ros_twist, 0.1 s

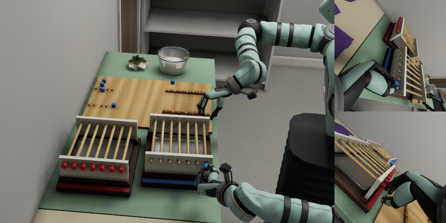R 475 131 90, 18 23 -96, 94 26 23, 14, tips 13 26 105, 20 53 105, 6 53 105. L 430 415 103, 21 -98 0, -73 -16 66, 4, tips 13 -28 104, 13 -51 105, 6 -38 53. Base. Camera 337 1357 890, 18 -82 -54, -97 -25 4

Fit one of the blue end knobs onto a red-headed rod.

right_twist: {linear: {x: 0.000, y: 0.000, z: 0.000}, angular: {x: 0.00, y: 0.00, z: 0.00}}
right_gripper: {position: 0.014}
right_thumb: {thumb_x: 0.000, thumb_y: 0.000, thumb_z: 0.000}
right_index: {index_x: 0.000, index_y: 0.000, index_z: 0.000}
right_middle: {middle_x: 0.000, middle_y: 0.000, middle_z: 0.000}
left_twist: {linear: {x: 0.007, y: -0.025, z: -0.037}, angular: {x: 0.00, y: 0.00, z: 0.00}}
left_gripper: {position: 0.000}
left_thumb: {thumb_x: 0.000, thumb_y: 0.000, thumb_z: 0.000}
left_index: {index_x: 0.000, index_y: 0.000, index_z: 0.000}
left_middle: {middle_x: 0.000, middle_y: 0.000, middle_z: 0.000}
cmd_vel: {linear: {x: 0.000, y: 0.000}, angular: {z: 0.00}}
